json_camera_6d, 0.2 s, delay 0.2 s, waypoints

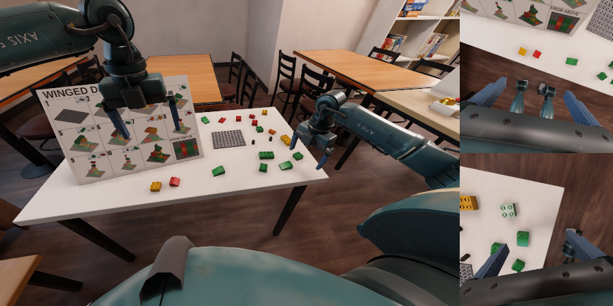R 279 11 589, -1 72 69, 54 58 -61, 110. L -192 -59 393, 0 72 69, 96 -20 20, 110. Base. Head -16 44. Camera 505, 0 -72 -69
{"right": {"position": [0.279, 0.011, 0.589], "rotation": [0.842, -0.367, 0.396, 0.539, 0.584, -0.607], "gripper": 0.110}, "left": {"position": [-0.192, -0.059, 0.393], "rotation": [-0.283, -0.661, 0.695, 0.959, -0.195, 0.205], "gripper": 0.110}, "base": [0.000, 0.000, 0.000], "head": [-0.287, 0.760]}

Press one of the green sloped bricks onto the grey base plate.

{"right": {"position": [0.250, 0.016, 0.623], "rotation": [0.950, -0.206, 0.236, 0.313, 0.661, -0.682], "gripper": 0.072}, "left": {"position": [-0.192, -0.059, 0.393], "rotation": [-0.283, -0.661, 0.695, 0.959, -0.196, 0.205], "gripper": 0.110}, "base": [0.000, 0.000, 0.000], "head": [-0.287, 0.760]}
